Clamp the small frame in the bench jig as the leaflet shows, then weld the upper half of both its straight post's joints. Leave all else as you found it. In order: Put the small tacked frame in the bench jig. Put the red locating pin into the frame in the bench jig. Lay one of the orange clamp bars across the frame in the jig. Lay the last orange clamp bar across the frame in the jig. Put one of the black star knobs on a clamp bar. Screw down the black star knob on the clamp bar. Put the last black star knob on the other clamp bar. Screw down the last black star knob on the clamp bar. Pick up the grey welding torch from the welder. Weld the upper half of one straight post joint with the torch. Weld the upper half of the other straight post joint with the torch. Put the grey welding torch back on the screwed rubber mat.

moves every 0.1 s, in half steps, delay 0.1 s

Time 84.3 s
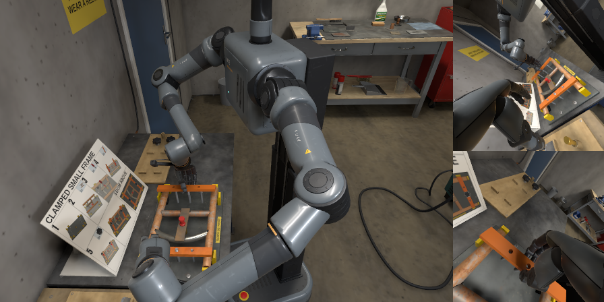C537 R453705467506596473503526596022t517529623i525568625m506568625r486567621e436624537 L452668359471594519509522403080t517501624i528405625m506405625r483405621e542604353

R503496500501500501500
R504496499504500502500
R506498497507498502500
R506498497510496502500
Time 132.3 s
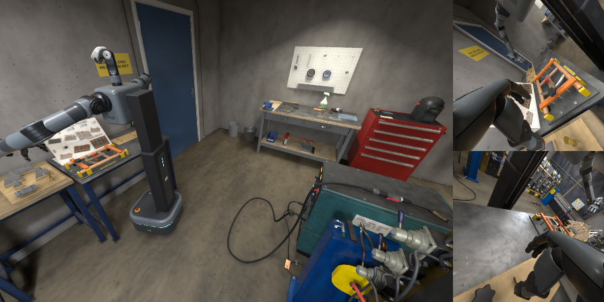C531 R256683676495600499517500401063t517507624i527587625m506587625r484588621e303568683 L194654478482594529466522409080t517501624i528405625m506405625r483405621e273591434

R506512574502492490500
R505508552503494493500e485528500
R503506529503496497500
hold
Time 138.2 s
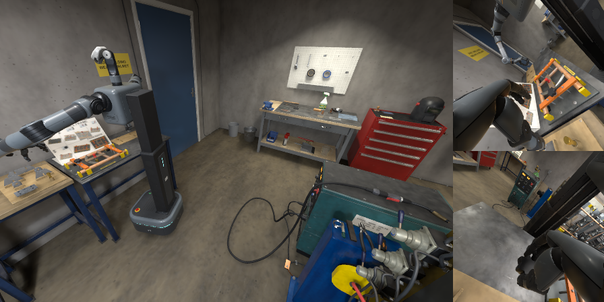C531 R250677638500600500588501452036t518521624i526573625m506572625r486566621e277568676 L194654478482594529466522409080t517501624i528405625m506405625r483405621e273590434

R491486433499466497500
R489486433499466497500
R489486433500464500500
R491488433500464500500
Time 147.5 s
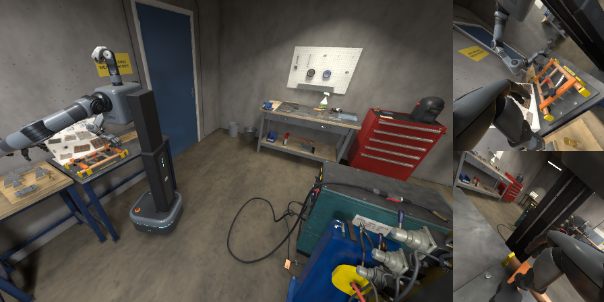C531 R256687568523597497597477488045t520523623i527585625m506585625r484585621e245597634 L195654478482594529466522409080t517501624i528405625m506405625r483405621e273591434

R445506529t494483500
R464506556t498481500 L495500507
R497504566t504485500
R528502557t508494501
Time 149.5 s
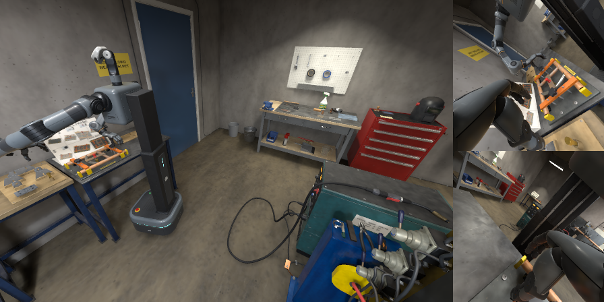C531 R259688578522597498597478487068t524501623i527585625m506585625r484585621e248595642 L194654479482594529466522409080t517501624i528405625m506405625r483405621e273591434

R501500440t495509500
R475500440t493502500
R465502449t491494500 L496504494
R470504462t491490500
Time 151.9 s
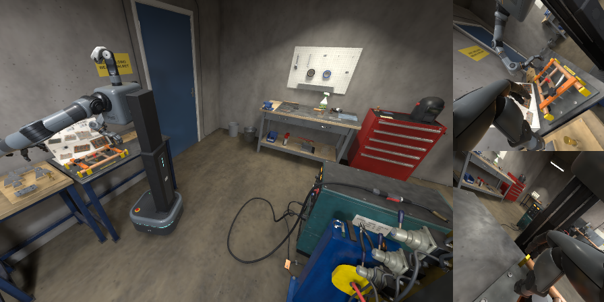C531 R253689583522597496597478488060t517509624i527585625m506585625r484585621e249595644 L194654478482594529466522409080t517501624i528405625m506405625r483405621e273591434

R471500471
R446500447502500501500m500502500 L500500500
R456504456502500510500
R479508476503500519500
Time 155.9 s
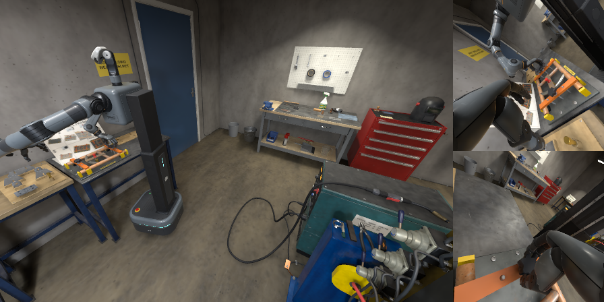C531 R244691575500600500597500523036t512522623i526574625m506576625r486568621e242591630 L194654478482594529466522409080t517501624i528405625m506405625r483405621e273591434

R505500498500506500500t513541483
R505500498500516500500
R505500498500530500500
R505500498500544500500
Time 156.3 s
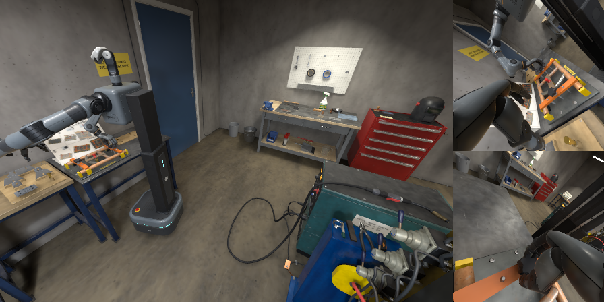C531 R244691575500600500599500511036t514522623i526574625m506576625r486568621e243591633 L194654478482594529466522409080t517501624i528405625m506405625r483405621e273591434

R505500498498550499500
R505500498498544499500
R503498497500530500500
R504498495500516500500t515542482
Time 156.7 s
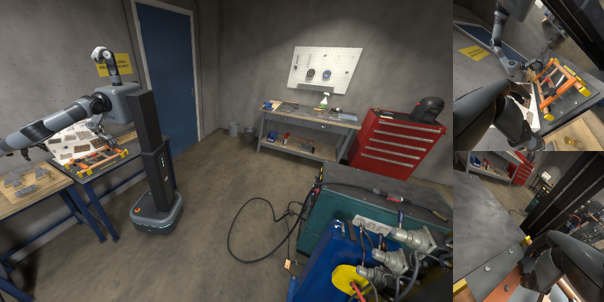C531 R244691576500600500598500482036t511522623i526573625m506576625r486568621e246592640 L194654478482594529466522409080t517501624i528405625m506405625r483405621e273591434

hold
hold
Rt517542482
R502500494499508502500
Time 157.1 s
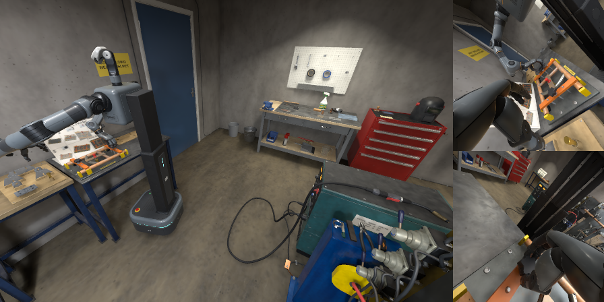C531 R244691576500600500598500480036t512522623i526573625m506576625r486568621e246592640 L194654478482594529466522409080t517501624i528405625m506405625r483405621e273591434

R504500495500522500500
R504498495498532499500
R502498494498538499500
R503498493500534500500
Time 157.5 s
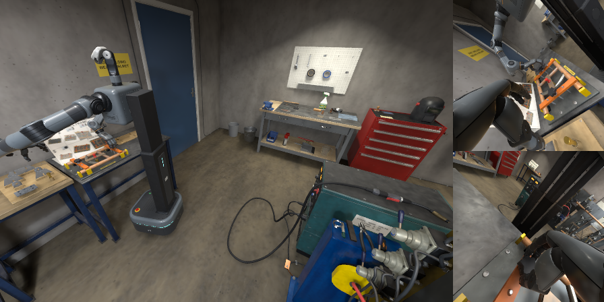C531 R244691576500600500593499463036t514522623i526573625m506576625r486568621e248593645 L194654478482594529466522409080t517501624i528405625m506405625r483405621e273591434

R503498493500520500500e504494510
Rt516542482i498476492m499484495
hold
hold
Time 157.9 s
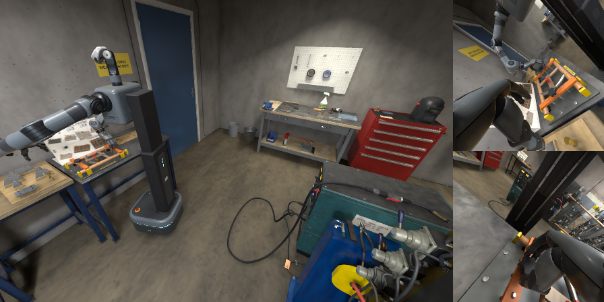C531 R245691576501600500590499457036t514522623i526573625m506576625r486568621e249592646 L194654478482594529466522409080t517501624i528405625m506405625r483405621e273591434

Rt511527492i498485496m499490497
Rt502505500i500497500m500498500
Rt500499500i500501500m500501500r500501500
Ri500502500m500502500r500502500
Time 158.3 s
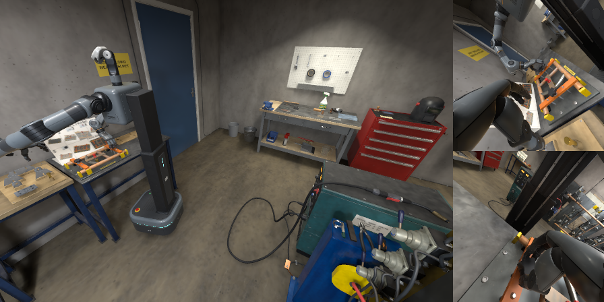C531 R245691575501600500590499456039t514519624i526574625m506576625r486568621e249592646 L194654478482594529466522409080t517501624i528405625m506405625r483405621e273591434

Rt500500499i500502500m500503500r500503500
Rt500500499i500502500m500503500r500503500
Rt500493499i501507500m500507500r499509500
Rt501487500i501512500m500511500r499514500
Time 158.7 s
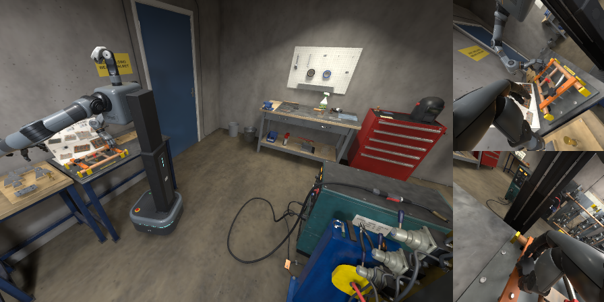C531 R245691575501600500589499455046t514516623i526578625m506581625r485573621e249592646 L194654478482594529466522409080t517501624i528405625m506405625r483405621e273591434

Rt502486500i501512500m500512500r499515500
Rt502493501i501506500m500506500
Ri500501500m500501500
Rt501501500m500497500
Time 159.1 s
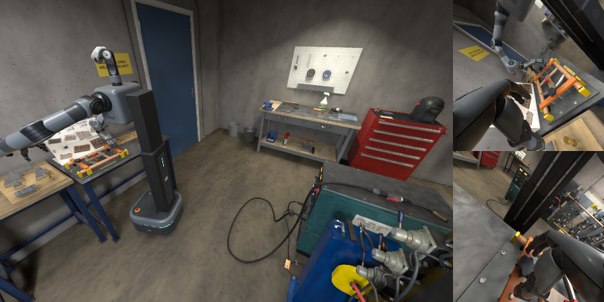C531 R245691575500600500589499455069t516504624i527589625m506591625r484588621e249592646 L194654478482594529466522409080t517501624i528405625m506405625r483405621e273591434

R500500500499494502500
R500500500499476502500
R500500500500452500500
R498500499500428500500
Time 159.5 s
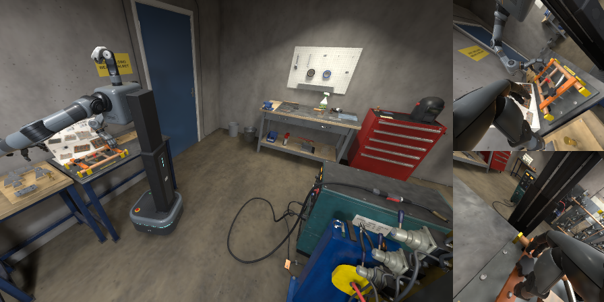C531 R245691575500600499596500472066t517505623i527588625m506588625r484588621e247592642 L195654478482594529466522409080t517501624i528405625m506405625r483405621e273591434

R498500499500414500500
R498500499501410503500
R500500500501408503500
R500500500502408501500
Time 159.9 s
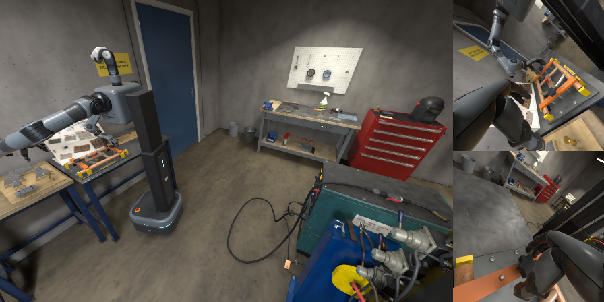C531 R244691575500600499592501538066t517505623i527588625m506588625r484588621e241590627 L194654478482594529466522409080t517501624i528405625m506405625r483405621e273591434

R500500500502408501500
R500500500500408500500
R500500500500416500500
R501500498499434502500
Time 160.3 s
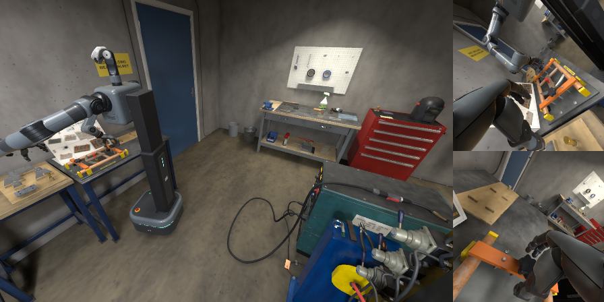C531 R244691575500600499548501588066t517505623i527588625m506588625r484588621e238585614 L194654478482594529466522409080t517501624i528405625m506405625r483405621e273591434

R502500501499456502500
R500500500500480500500
hold
hold
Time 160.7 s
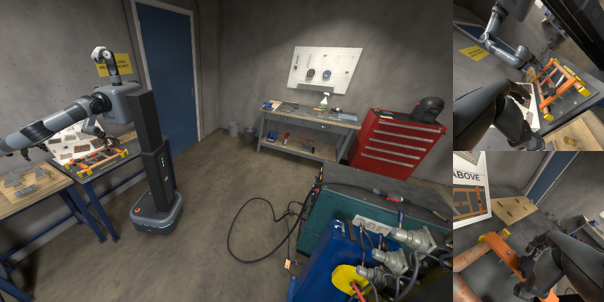C531 R244691574500600499529501596066t517505623i527588625m506588625r484588621e238583611 L194654478482594529466522409080t517501624i528405625m506405625r483405621e273591434

Rt500505500i500497500m500496500r500495500
Rt500506500i500496500m500495500
R502498501i500496500m500495500r500495500
Rt500505500i500496500m500495500r500495500
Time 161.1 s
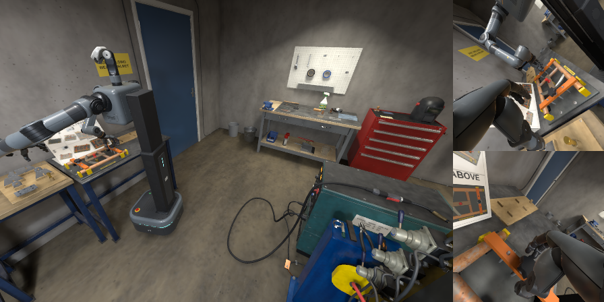C531 R244691574500600499529501596057t517510623i527584625m506584625r484583621e238583611 L194654478482594529466522409080t517501624i528405625m506405625r483405621e273591434

Rt500505500i500496500m500495500r500495500
Ri500496500m500495500r500495500
Rt500504500i500495499m500494499r500495500
Rt500504500i500495499m500494499r500495500
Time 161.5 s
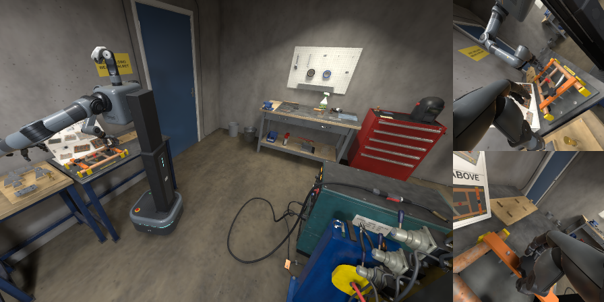C531 R244691575500600499530501596047t517515623i526579625m506577625r485577621e238583611 L194654478482594529466522409080t517501624i528405625m506405625r483405621e273591434

Rt500504500i500495500m500498500r500495500
Rt500504500i500496500m500501500r500495500
Rt500504500i500496500m500501500r500495500
Rt500502500i500499500m500498500r500498500
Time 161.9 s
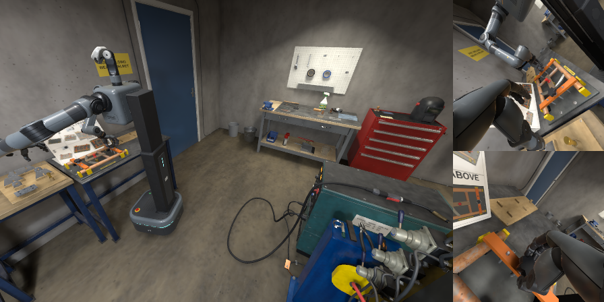C531 R244691575500600499530501596041t517519624i526575624m506577625r485571621e238583611 L194654478482594529466522409080t517501624i528405625m506405625r483405621e273591434

Rt501518496i499490498m500493498
Rt503533490i498481496m500488497
Rt504539485i498477494m500487496
hold
Rt505539485i498475493m500485496r500498500
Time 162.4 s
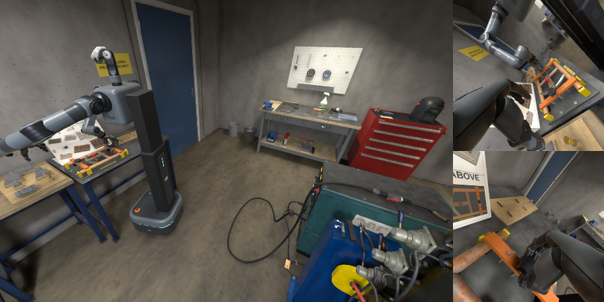C531 R244691574500600499530501596036t517522623i526574624m506576624r485570621e238583611 L194654478482594529466522409080t517501624i528405625m506405625r483405621e273591434

R502500501m500484496
hold
R502500501500504500500
R502500501500514500500
R502500501500528500500
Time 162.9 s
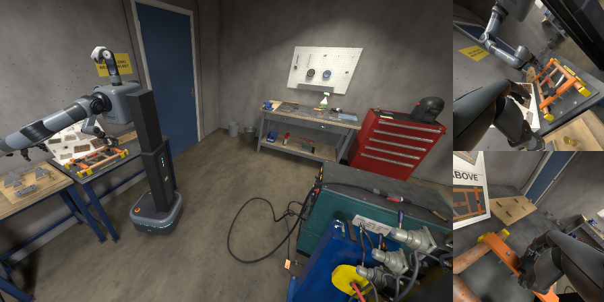C531 R244691575500600500534500594036t516522623i526573625m506576625r486568621e238584611 L194654478482594529466522409080t517501624i528405625m506405625r483405621e273591434

R502500501500544500500
R504500500500550500500
R507500499500544500500t512539485i498477493
R508500497498532499500t516539485m500483495
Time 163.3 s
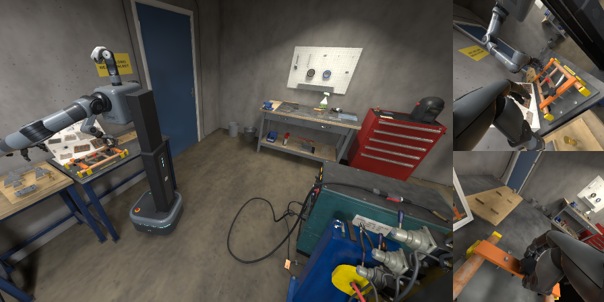C531 R243691575499600500561500580035t506523622i526571624m506577625r486568621e239587616 L194654478482594529466522409080t517501624i528405625m506405625r483405621e273591434

R509500495498518499500t519540485
Rt521540485
Rt522540484
hold
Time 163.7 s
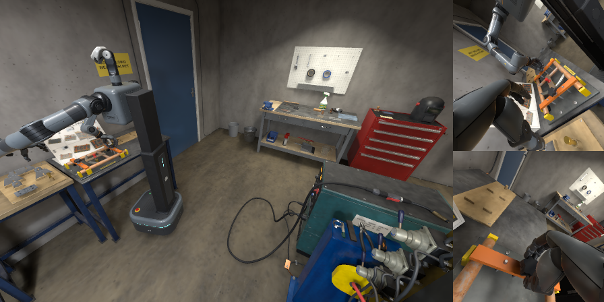C531 R243691575500600500564500576034t506523622i526571624m506577625r486568621e239587617 L194654478482594529466522409080t517501624i528405625m506405625r483405621e273591434

Rt514526494i499487497m500489498
Rt502505500i500498500m500498500
Rt499499500i500501500m500501500r500501500
R509500493i500502500m500501500r500502500
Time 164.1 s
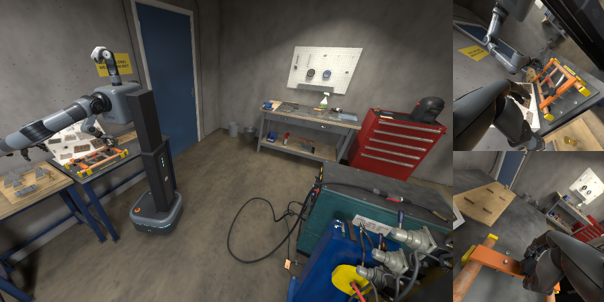C531 R243691575500600500565500576038t505520623i526573625m506577625r485568621e239587617 L194654478482594529466522409080t517501624i528405625m506405625r483405621e273591434

Rt500499500i500501500m500502500r500503500
Rt500499500i500501500m500503500r500503500
Rt503491500i501506500m500507500r499509500
Rt507487500i501513499m500511499r499513500
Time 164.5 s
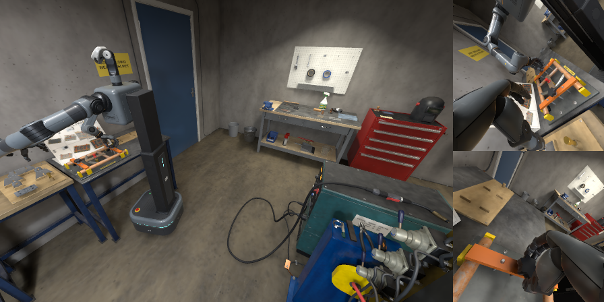C531 R244691575500600500566500575045t506518623i526577625m506581625r485573621e239587618 L194654478482594529466522409080t517501624i528405625m506405625r483405621e273591434

Rt508487500i501515499m500512499r499515500
Rt507492501i501508500m500507500
Ri500501501m500501500
Rt503499501m500497500
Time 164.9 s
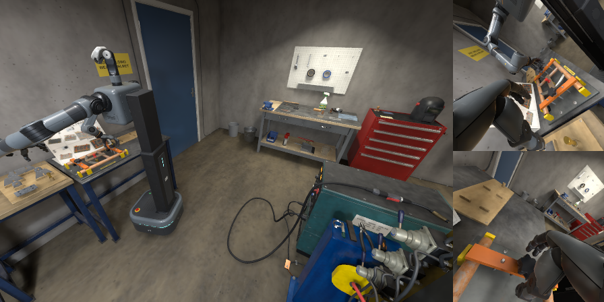C531 R244691575500600499567501575069t515505623i527590625m506592625r484588621e239587618 L194654478482594529466522409080t517501624i528405625m506405625r483405621e273591434

Ri500498500
Rt501501500m500498500
hold
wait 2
R500488500t500495500i500505500m500504500r500505500e497486501 L500496504500498500500t500505500i500496500m500495500r500495500
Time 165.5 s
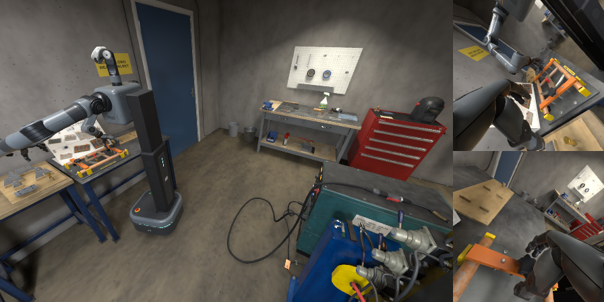C531 R244691575500600499567501575066t517506624i527588625m506589625r484588621e239587618 L194654478482594529466522409080t517501624i528405625m506405625r483405621e273591434

R500474500t500497500i500503500m500502500r500503500e496478500 L501494509500496500500t500510499i501491499m500490500r499492500
R499456502t500492500i501507500m500507500r499507500 L501490513501492503500t500510498i501491499m500489500r499489500
R496438500500498500500t500489500i501511500m500511500r499510500 L501484518500490504500i501494499r499493500
R486426503504492502500t500486498i501514499m500515500r499512500 L502480522500488504500
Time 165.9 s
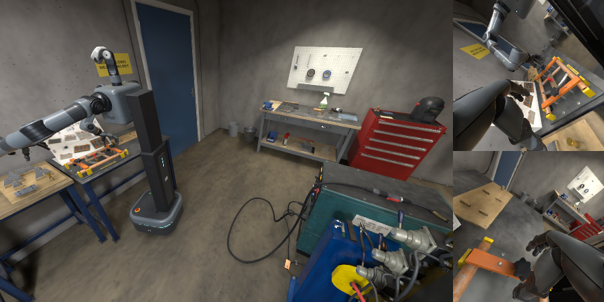C531 R244682575499600499566501575083t516497624i528597625m506596625r483597621e238580620 L194652481479594528471521407096t517512622i529394624m506394625r482394621e275589433

R474420505507486505500 L501478524501486503500
R459416505508478508500r499506500 L501478524501486503500
R448418506510472508500 L501478524500486504500
R442418509511470509500 L501480524500486504500
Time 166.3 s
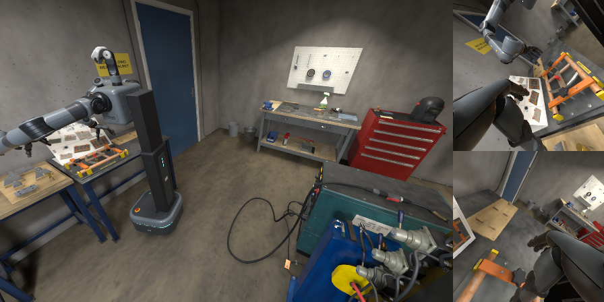C531 R235664576494600504553500585096t516488622i529606623m506607625r482607621e238566619 L194647486474593526480521404096t517513622i529394623m506393625r482393621e279584431

R443418511513470510500 L500480526500486504500
R442422515511470509500 L500478526501488503500
R444428520511472509500 L500478526501488503500
R448442537510474508500 L500478526500486504500
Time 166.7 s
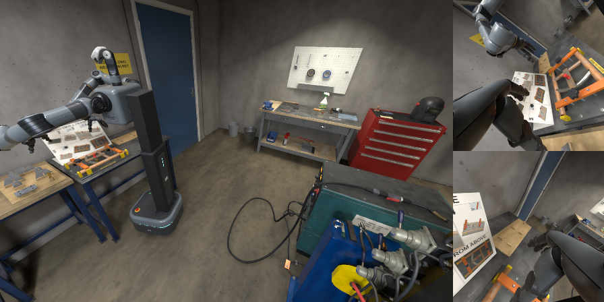C531 R222646580486598511533495594096t516487622i529606623m506607625r482607621e240553618 L194643491469592523490521403096t517512622i529394623m506393625r482393621e282579431

R452456558508478508500 L502480527500486504500
R455472577508482508500 L502480527500486504500
R459482589506484507500 L500478526500486504500
R462488592505486504500e526470552 L499480523500488504500
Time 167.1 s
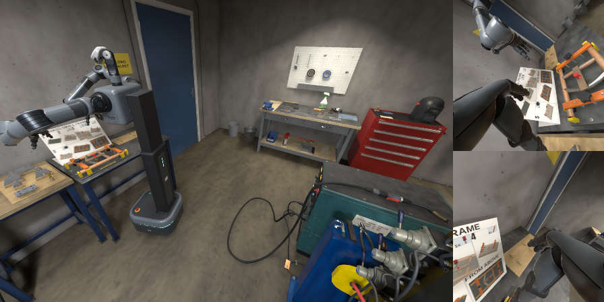C531 R212639595479597513519491598096t516487622i529606623m506607625r482607621e244545628 L194638497464591519500521402096t517512622i529394623m506393625r482393621e284574430

R460488592505486504500 L500482522501490503500
R460488592507486505500 L500488515501492503500
R460486592506486507500 L501492509501494503500
R462486592506486507500
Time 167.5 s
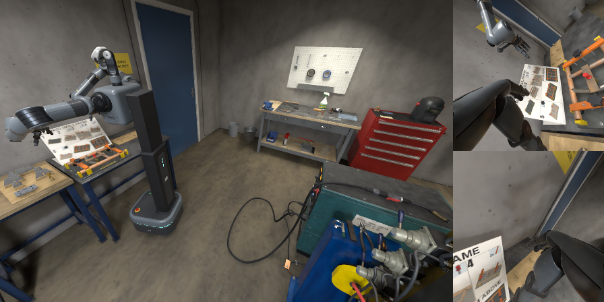C531 R203636616474595514509488599096t516487622i529606623m506607625r482607621e251539640 L194635500461591517506521403096t517512622i529394623m506393625r482393621e285571430

R461488594507486505500
R459488594505486504500
R460488592505488504500
R465488585507488505500e533504546
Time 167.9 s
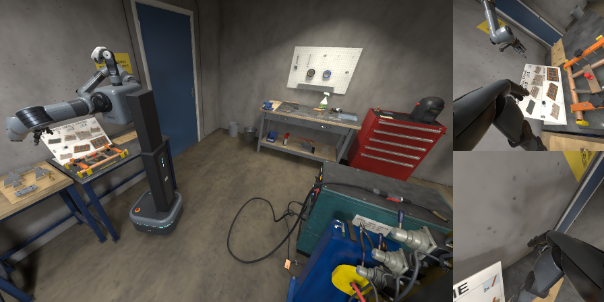C531 R194633637470594515498484599096t516487622i529606623m506607625r482607621e259537650 L194635500461590518506522403096t517512622i529394623m506393625r482393621e285571430

R469488576504488506500e533510546
R477492555503492503500
R486496533503496503500
R492498514
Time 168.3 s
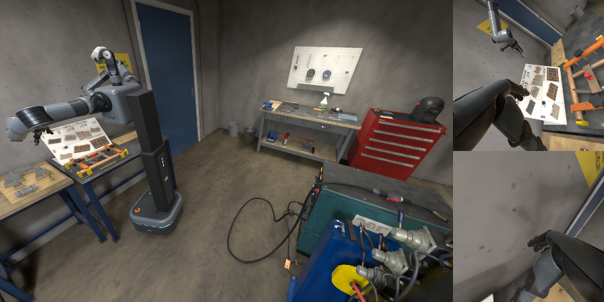C531 R189631650466593515492481598096t516487622i529606623m506607625r482607621e264539657 L194635501461590517506522403096t517512622i529394623m506393625r482393621e285571430

hold
R500500500500500500500
R502500501
hold
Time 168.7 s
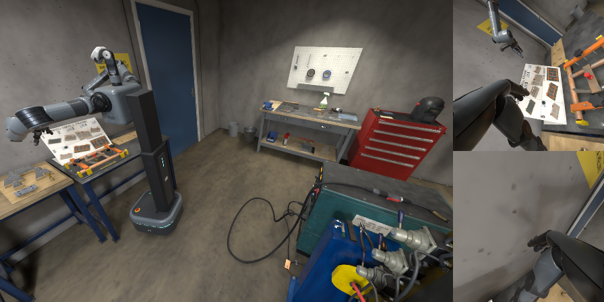C531 R188631650466593515492481598096t516487622i529606623m506607625r482607621e264539657 L194635500461590518506522403096t517512622i529394623m506393625r482393621e285571430

hold
hold
hold
hold
hold
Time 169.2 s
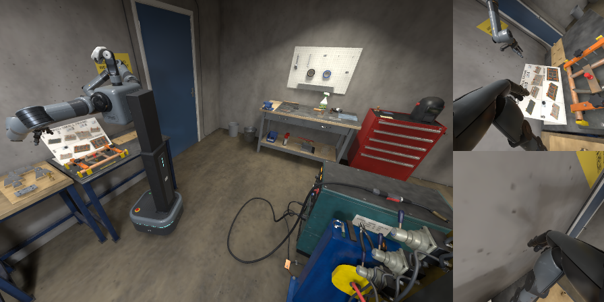C531 R188631650466593515492481598096t516487622i529606623m506607625r482607621e264539657 L194635500461590518506522403096t517512622i529394623m506393625r482393621e285571430

R500500500
hold
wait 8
B499500496
B498500491
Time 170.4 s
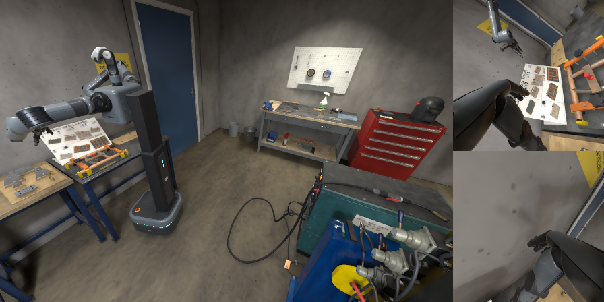C531 R188631650466593515492481598096t516487622i529606623m506607625r482607621e265539657 L194635500461590518506522403096t517512622i529394623m506393625r482393621e285571430

B497500484
B496500478
R503500503 L501498503 B494500472
B493500467
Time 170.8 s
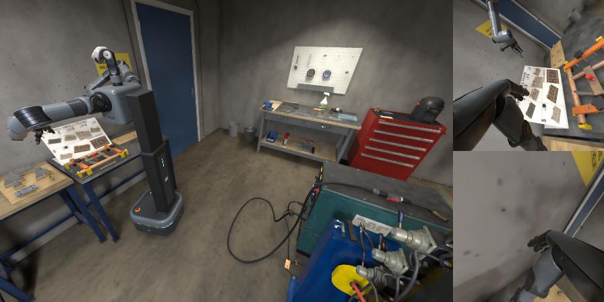C531 R195631657467593517497481598096t516487622i529606623m506607625r482607621e273539660 L193635507462590520501522402096t517512622i529394623m506393625r482393621e280571432

L501500503 B492500463
B491500458
B490500453
B489500448
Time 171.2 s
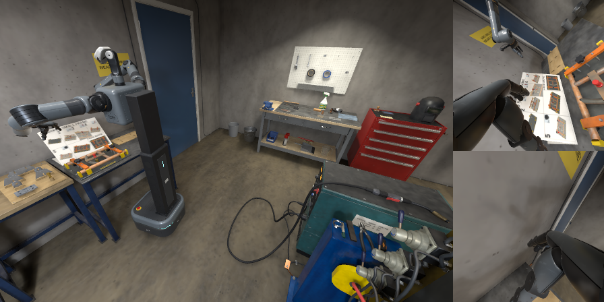C531 R212631670469593521509481598096t516487622i529606623m506607625r482607621e291539665 L192635522465590524490522403096t517512622i529394623m506393625r482393621e268571438

B488501443
R504500502 L501498503 B487501439
B486501435
R502498501 B485501432
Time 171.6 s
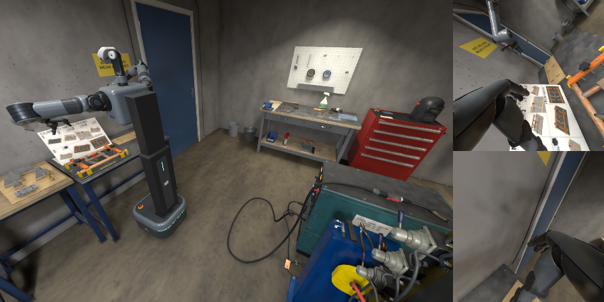C531 R239632687473593526526481595096t516487622i529606623m506607625r482607621e317539668 L194635545469590530473522406096t517512622i529394623m506393625r482393621e254571449

B484501428
B484501424
B483501422
R502500501 B483501420
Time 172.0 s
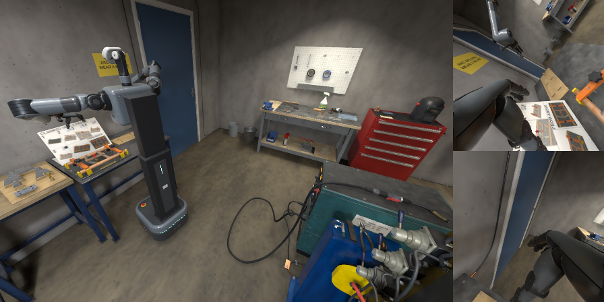C531 R277631701479593531546481587096t516487622i529606623m506607625r482607621e350539665 L202635571477590536453522414096t517512622i529394623m506393625r482393621e239571465

B482501417
B482502415
B482502415
B482502415
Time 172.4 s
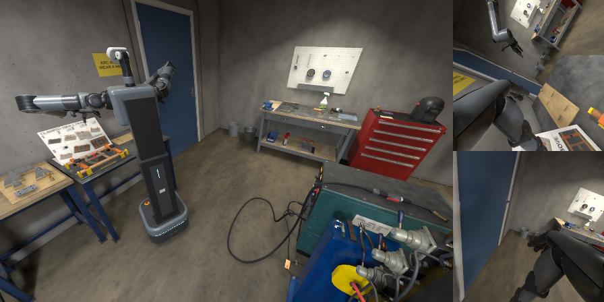C531 R323631706488593535566481573096t516487622i529606623m506607625r482607621e384539653 L217635599486591540433522429096t517512622i529394623m506393625r482393621e227571487

B482502415
B481502414
B481502415
B482502416
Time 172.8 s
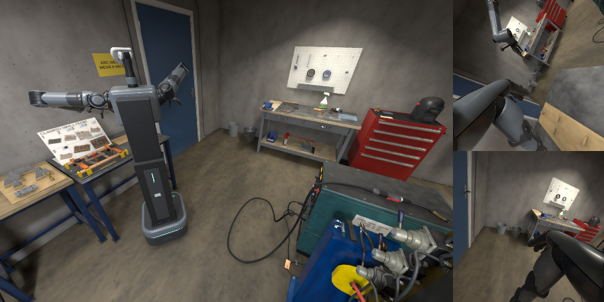C531 R370631698497593537583481553096t516487622i529606623m506607625r482607621e416539631 L241635623497591542417522448096t517512622i529394623m506393625r482393621e221571512

B482502418
L500500500 B482502419
B483502421
B484502424
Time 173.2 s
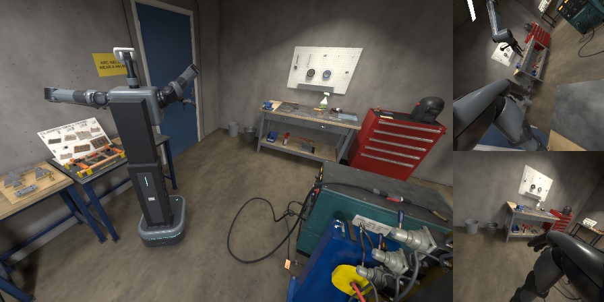C531 R413631680507593537593481530096t516487622i529606623m506607625r482607621e440539603 L269635639508591542407521471096t517512622i529394623m506393625r482393621e221571537

B484502427
B485502430
B485502433
R498500499 L498500499 B486502437
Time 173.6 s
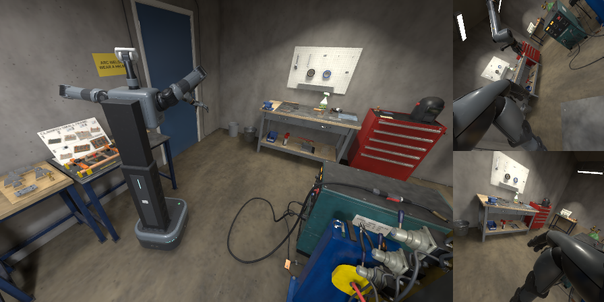C531 R446631654515593534598481509096t516487622i529606623m506607625r482607621e455539575 L296635648517590539403521493096t517512622i529394623m506393625r482393621e227571558

B487501441
B488501444
R497500501 B489501447
B490501451
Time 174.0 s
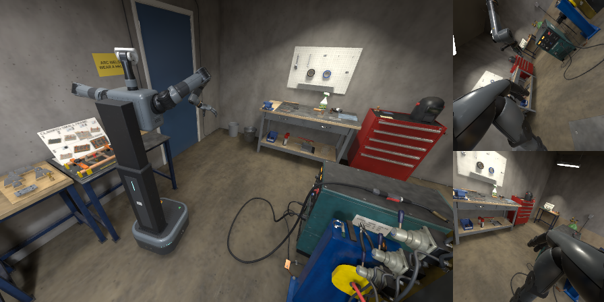C531 R467631629521593531598481491096t516487622i529606623m506607625r482607621e461539550 L319635649524590535403521510096t517512622i529394623m506393625r482393621e234571574

B491501457
L498500499 B492501462
R499498502 B493501468
B494501473
